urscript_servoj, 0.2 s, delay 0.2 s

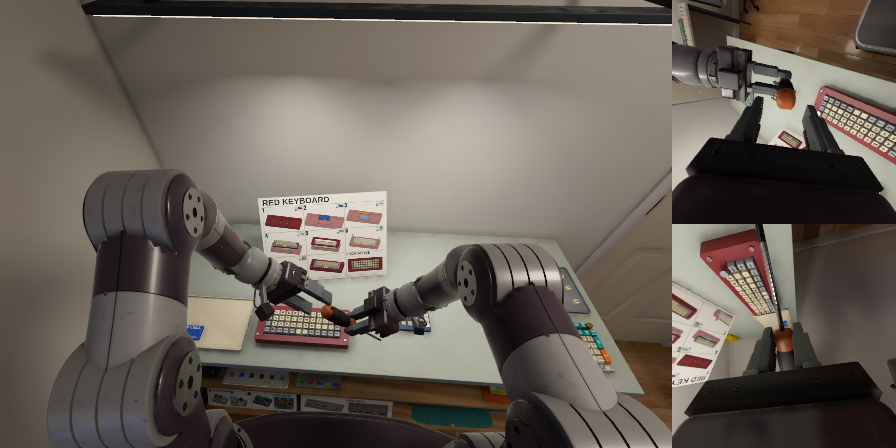R joints -4 3 75 80 72 47 -148, 367 -12 1072, 0 70 -71, -100 1 0, 26. L joints 7 14 33 111 63 52 -60, 373 71 1153, -1 -70 -71, 0 71 -70, 56. Torso joints 888. Base. Head 4 45. Camera 23 5 1765, 70 4 -71, 6 -100 0
servoj([-0.0679, 0.0501, 1.3106, 1.3879, 1.2553, 0.8253, -2.5902]) # right
rq_move(183) # right
servoj([0.1226, 0.2476, 0.5677, 1.9287, 1.0962, 0.9030, -1.0551]) # left
rq_move(103) # left
set_torso([0.888])
set_base([0.000, 0.000, 0.0000])
set_head([0.0615, 0.7934])

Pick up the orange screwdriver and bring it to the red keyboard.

servoj([-0.0661, 0.0509, 1.3080, 1.3880, 1.2522, 0.8258, -2.5875]) # right
rq_move(210) # right
servoj([0.1018, 0.2685, 0.5851, 1.9136, 1.1275, 0.8970, -1.0818]) # left
set_base([0.000, 0.000, -0.0001])
